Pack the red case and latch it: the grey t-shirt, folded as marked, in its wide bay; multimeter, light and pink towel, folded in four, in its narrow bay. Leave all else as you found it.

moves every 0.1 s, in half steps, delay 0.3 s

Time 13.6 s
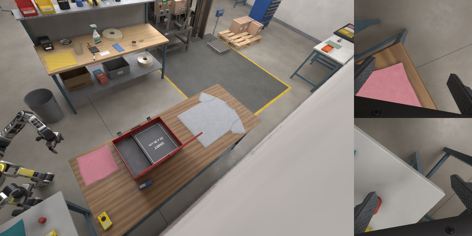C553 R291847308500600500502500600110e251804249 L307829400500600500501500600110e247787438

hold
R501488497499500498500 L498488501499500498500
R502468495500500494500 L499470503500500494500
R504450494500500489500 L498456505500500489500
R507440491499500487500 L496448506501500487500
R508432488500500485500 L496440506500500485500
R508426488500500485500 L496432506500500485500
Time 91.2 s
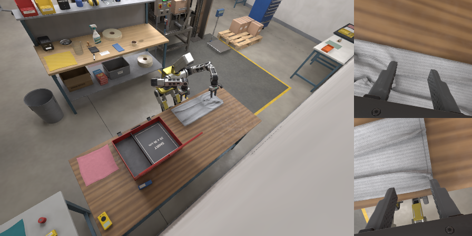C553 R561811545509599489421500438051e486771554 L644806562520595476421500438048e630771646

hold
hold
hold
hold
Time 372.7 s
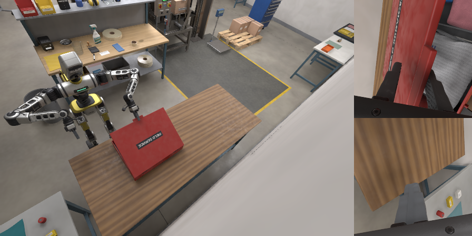C553 R347807408540577449547436440000e256760415 L457805462545570444456572554035e437760564

R500524500e500522500 Le498514501
R500528500e500528500 Le498518501
R500532500e500532500 Le498522501
R500536500e500536500 Le498524501
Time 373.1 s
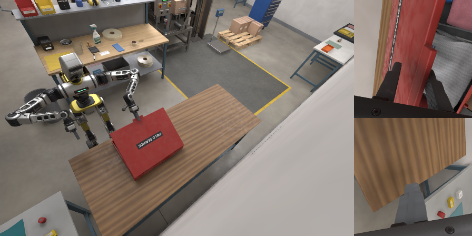C553 R347809408540577449547436440000e256763415 L457805462544570444456572555035e436762565

R500538500e500540500 L501496497e497526499
R500540500e500542500 Le497528499
R500542500e500542500 Le497528499
R500542500e500540500 Le497526499
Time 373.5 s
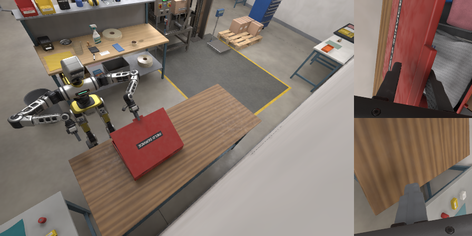C553 R347817408540577449547436440000e256770415 L457805462544570444456572555035e436767565

R500542500e500540500 Le497526497
R500540500e500540500 Le497526497
R500538500e500540500 Le497526497
R500536500e498538501 Le497526497
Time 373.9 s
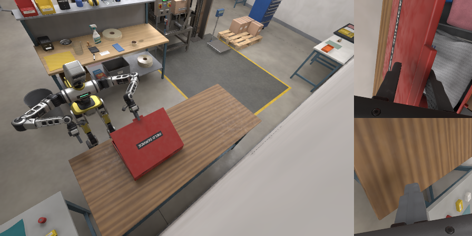C553 R347826409540577449547436440000e256779415 L457804462544570444456572555035e435773564

R499534498e498536501 Le497524497
R499530498e500530500 L502500499e497520497
R500524500e500524500 Le497516497
R500520500e500520500
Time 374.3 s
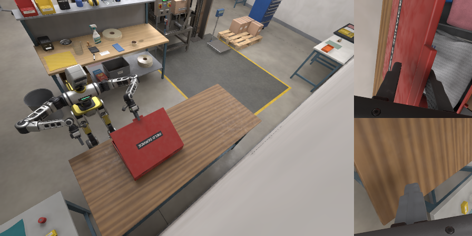C553 R347835409540577449547436440000e256788415 L457804462544570444456572555035e435779564

R500516500e500516500
R500510500 L499502498
hold
hold
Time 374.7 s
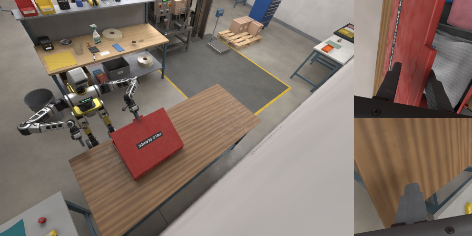C553 R347841408540577449547436440000e256793415 L457804462544570444456572555035e434782563

L495516504
R500502500 L491530510499500498503
L491538515
L490538513
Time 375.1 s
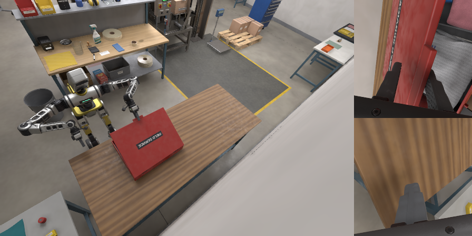C553 R347842408540576449547436440000e256794415 L457804462545570444456572555035e434783563

L492536512
L491536510
L491536510
L493536509
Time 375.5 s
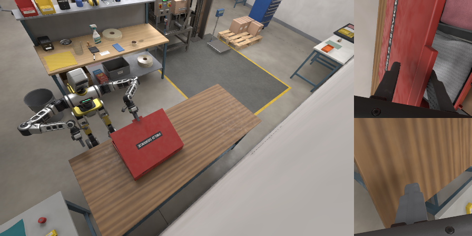C553 R347842408540577449547436440000e256794415 L454812465545569444457572554039e435786566

L493534509500500500503
L493534509
L494534507
L494534507500500500504
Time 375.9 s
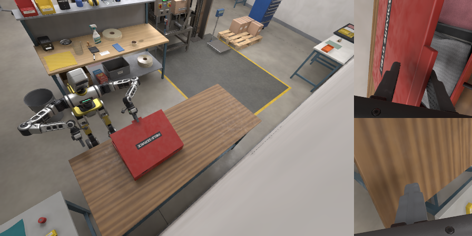C553 R347842408540577449547436440000e256794415 L452820467545569444457572554039e435790569

L494532507
L496532506500500500505
L496532506
L496532506
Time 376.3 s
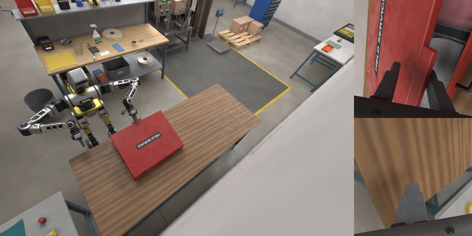C553 R347842408540577449547436440000e256794415 L451826469545569444457572554039e435793571

L495532504
L497532503e500504500
L497532503e500500504
L499526503e500504500
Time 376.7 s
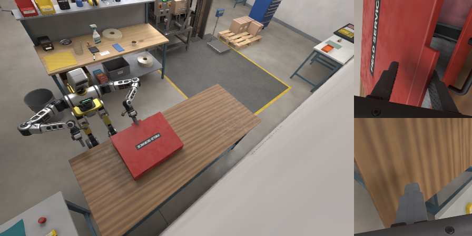C553 R347842408540577449547436440000e256794415 L450835470545569444457572554044e435796572

L498516501
hold
L500500500
hold
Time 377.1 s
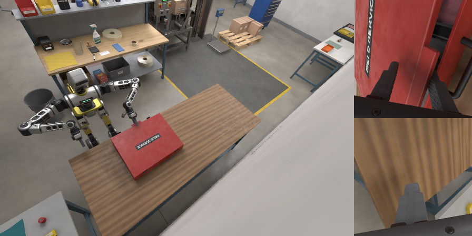C553 R347842408540577449547436440000e256795415 L449842471545569443457572554044e435797573

hold
L500506500
L500512500500500500504
L500514500
L498514501501500502500
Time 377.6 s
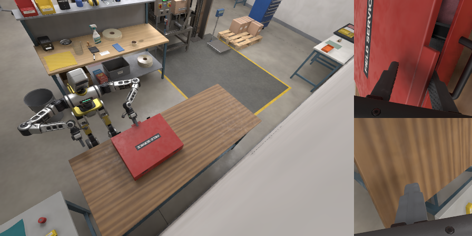C553 R347842408540577449547436440000e256794415 L449843471545569444457572554044e435797573

L499512503
L501510502
L501510502
L500510500
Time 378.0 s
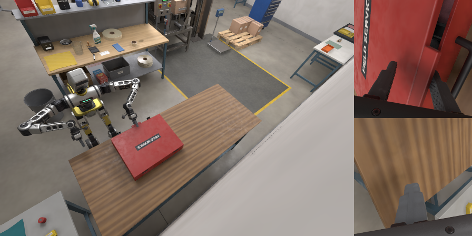C553 R347842408540577449547436440000e256795415 L449846471545570444457572554048e436798573

L500510500
L500508500
L500506500
L500506500
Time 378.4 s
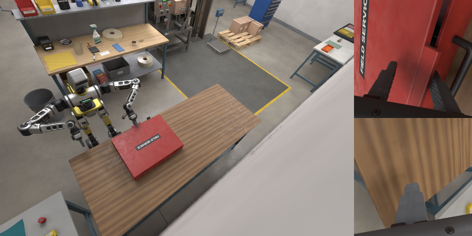C553 R347842408540577449547436440000e256795415 L449848471545570444457572554048e436799573

L500506500
L500506500
L500506500
L500504500
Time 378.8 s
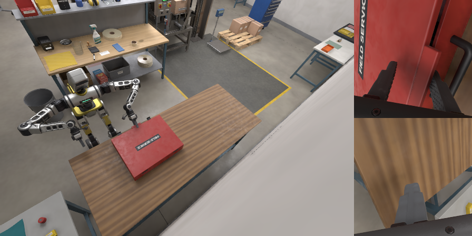C553 R347842408540577449547436440000e256795415 L449850471545570444457572554048e436800573

L500504500
L500504500
L500506500
L500504500
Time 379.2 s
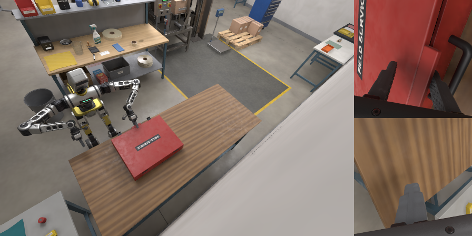C553 R347842408540577449547436440000e256795415 L449851471545570444457572554048e436800572

L500504500
L500504500
L500506500
L500504500
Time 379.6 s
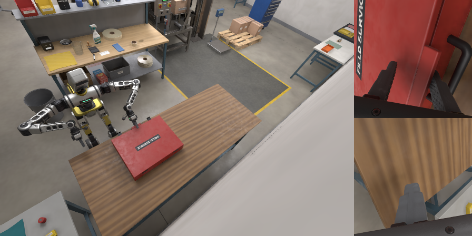C553 R347842408540577449547436440000e256795415 L449853471545570444457572554048e436800572

hold
hold
hold
R516506517497500499500 L494492507
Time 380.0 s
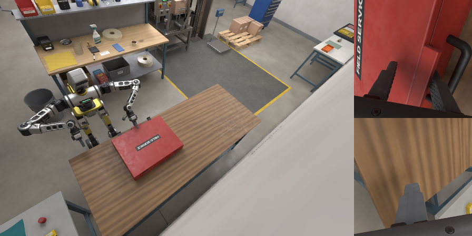C553 R347842408540577449547436440000e256794415 L449853471545569444457572554048e436801572

R531512535497500497500 L491484515
R538514541497500497500 L490484519
R536514542497500497500 L490486517
R536516542496500495500 L490488517
R536516542496500495500 L489492522
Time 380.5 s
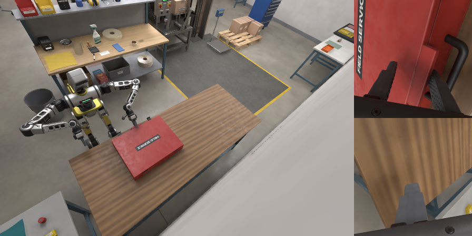C553 R350843412541575448547434441000e261794414 L448852473545570444457572554048e436801574

R536516542497500497500 L493498526
R535514540495500498500e567498501 L497502531499502498493
R537514539495500498500 L506504541497502499500
R538514541497500497500 L511506549497500499493
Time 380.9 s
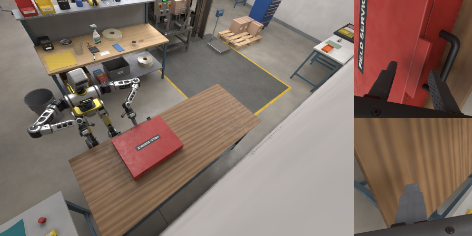C553 R358847421543573446545431443000e275795412 L445849477545570444457572554048e434801579

R536514542497500497500 L515508554497500497500
R535514540497500497500 L521510556496500495492
R535514540496498495500 L524510559496500495500
R536516542496498495500 L525510557495500498494
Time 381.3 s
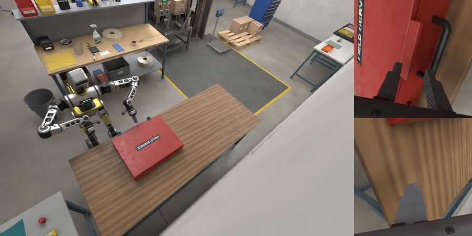C553 R366850430544570444543429445000e291796413 L446850486545568442458573554034e430805589

R536516542497500497500 L525510550495500498500
R536516542497500497500 L525512546497500497495e458522541
R535514540495500498500 L523512540497500497500
R535514540495500498500 L523512536497500497496
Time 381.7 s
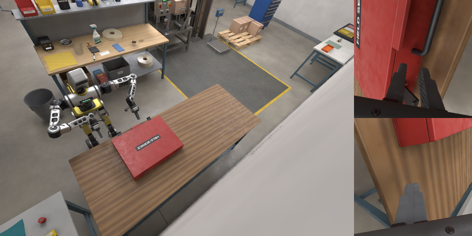C553 R374853439546567442541426447000e305799417 L451852499547565440460576551020e420810604

R536514542496500495500 L522514534497498497500
R536514542496500495500e552500537 L522516532497498499497
R536516542497500497500e555488545 L522516532497500499500
R537514539497498497500e548482545 L523518532497500497500
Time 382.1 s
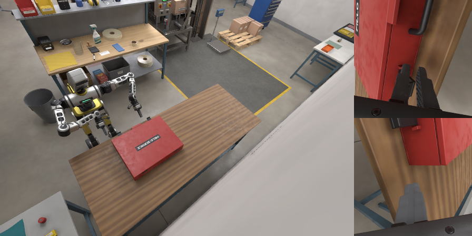C553 R382857448547564440540423450000e318803423 L456855508548562438462578549011e412813612

R535514540497498497500e544492545 L522520528
R535514540497500497500e542508546 L522520528497500499493
R536512542497500497500 L523518525497500497500
R533514539497500497500 L522520521
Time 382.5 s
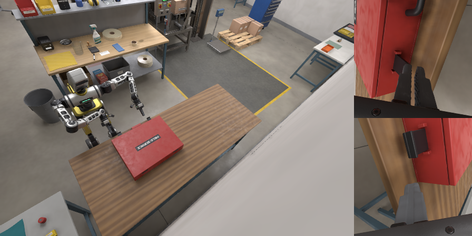C553 R389859456549561438538421452000e330801433 L461858514549560437463580547006e407814616

R520510524 L516514513
hold
hold
hold
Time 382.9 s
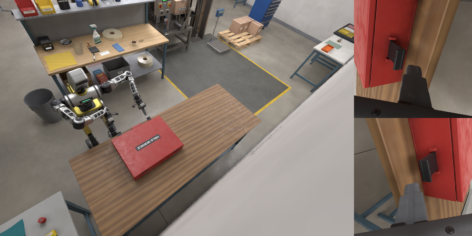C553 R398863466550558436536418455000e338804443 L466863521551558436464582545000e404814617

R508516493 L504514490
R516530485499498498500 L509528479
R517530483 L514530477498500501500
R516520481 L515522479
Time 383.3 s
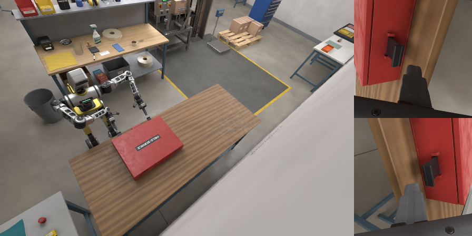C553 R399863467551558436536418455000e339804444 L467863521551558436464582545000e404814617

R516514481 L515512479
R517508478 L517506478
R517504478 L515504479
R514500481 L515502483
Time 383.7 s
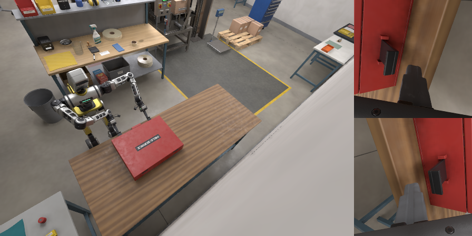C553 R402869464552557436535418455000e339807444 L470869517550557435464582545000e410815613

R508494488 L511494489
R504488494 L504488494
R504482499 L500484496
R502480499 L501480497
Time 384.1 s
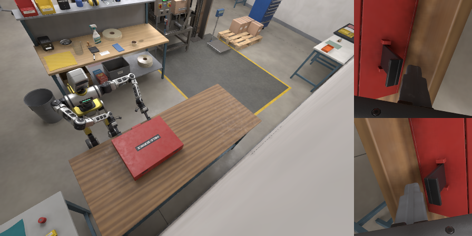C553 R406870459552557436535418455000e338808443 L473870512551557435464582545000e415814608

R501478497 L501478497
R501480497 L501480497
R501482497 L501482497
R501482497 L503480497
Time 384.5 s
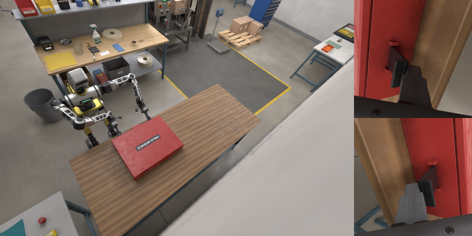C553 R407867458552557436536418455000e337805442 L474867511551558436464582545000e416813608

R503480497 L503482497
R505480496 L505482496
R506482493 L506482493
R505484491 L505482491
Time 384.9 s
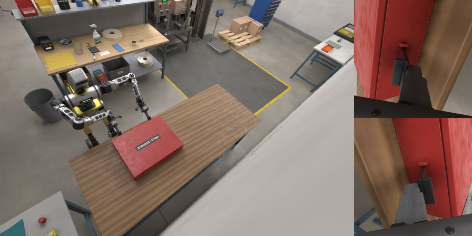C553 R407863458552557436536418455000e337803441 L474862511551557436464582545000e415813609

R505486491 L505486491
R507488491 L507486491499500498500
R508490493 L508490493
R506492493 L506492493
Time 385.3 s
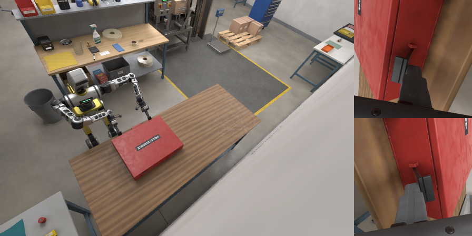C553 R408859456552557436536418455000e336801440 L475859509550558436464582545000e416812608

R506492493 L506494493
R505494491 L506494493
R504498494 L505496496
hold
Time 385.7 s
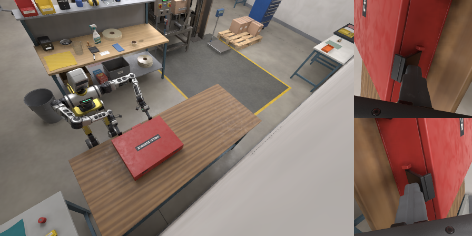C553 R409856455552557436536418455000e336800440 L477856508551557436465582545000e417812607

hold
L500500500
hold
L503500497
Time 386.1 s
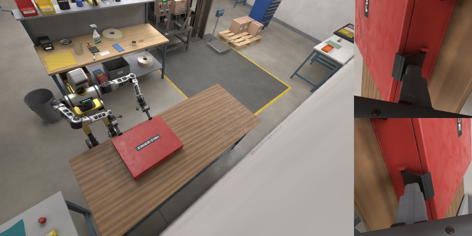C553 R410856454552557436535418455000e335799440 L478855507551557436465582545000e418811606

L504498494
L506498493
L506498493
L506498493
L504498494
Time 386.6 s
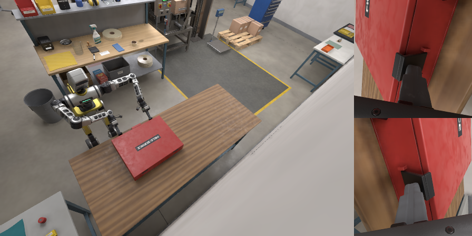C553 R410856454552557436535418455000e335799440 L478855506551557435465582545000e419811605

L504500494
L505500496
L503500497
L502498495
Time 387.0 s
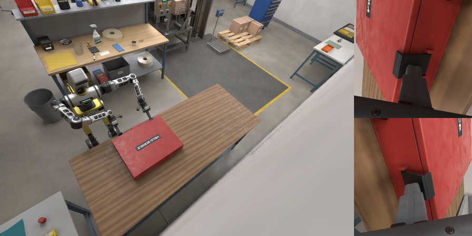C553 R410856454552557436536418455000e335799440 L479855505551557435465582545000e420810604

L504498494
L506498493500500500500
L507498491
L507498491
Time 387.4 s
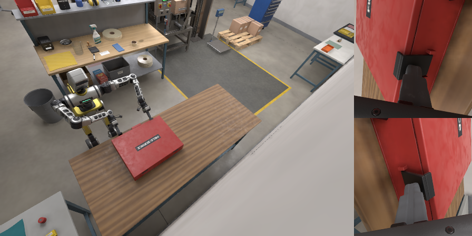C553 R410856454552557436535418455000e335799440 L480855504551557436464582545000e421810603

L500500500500500500500
hold
L501500497
hold
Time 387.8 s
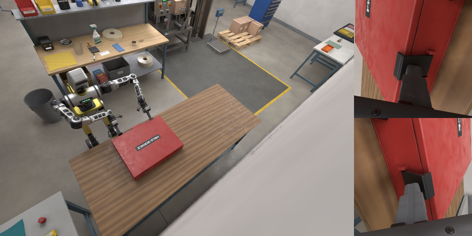C553 R410855454552557436535418455000e335799440 L480855504551558436464582545000e421810602

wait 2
L501498497
R503500497 L500498500499500498500
R506498493 L498498501
R506496493 L497498503
R506496493 L495498504
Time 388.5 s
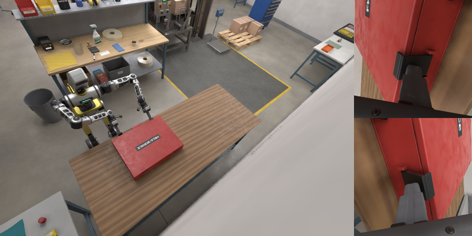C553 R410856454552557436535418455000e335799440 L480855504551558436464581545000e421810603

R504498494 L495498504
R504498494501502502500 L496498506
R504500494 L496500506
R505500496 L496500506
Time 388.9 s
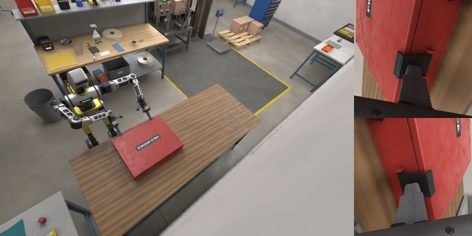C553 R412855452552557436536418455000e335799439 L479854505551557436464582545000e420810604

R504500494 L498500505
R504500494 L497498503
R504500494 L495498504
R506500493 L495500504
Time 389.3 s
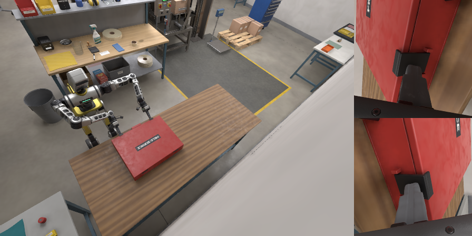C553 R413855451551558436536418455000e335799440 L478854506551557436464582545000e419811605

R507500491 L498500505497500499500
L498500505
R508498488 L497500503
R510498487 L499500503
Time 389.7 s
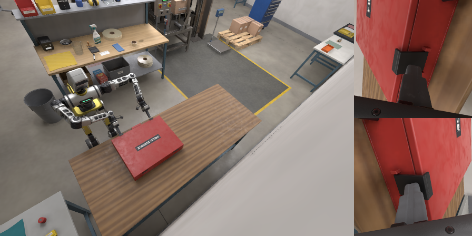C553 R413855451550558436536419454000e335799439 L477854507551557436465582545000e418811606

R502500499500500500500 L502502499
R500500500499500498500
hold
R503500497
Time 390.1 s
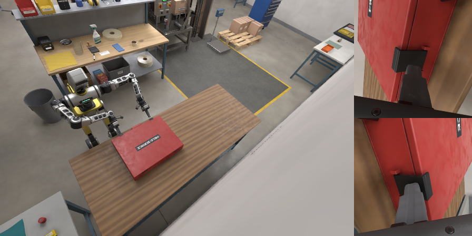C553 R413855451550559437537419454000e335799439 L477853508552556435465583544000e417811607

hold
hold
R492490507497500499500 L493494505503500501500
R483482517 L487486512
R477476522500500500500 L484480513503500503500
